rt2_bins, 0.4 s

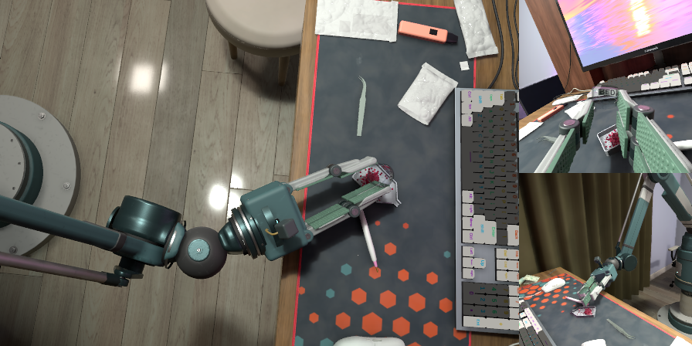R 760 745 65, 23 97 -4, 91 -23 -34, 36. Camera 775 505 914, -15 12 -98, 61 79 0

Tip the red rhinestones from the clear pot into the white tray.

0 133 126 130 98 69 137 201
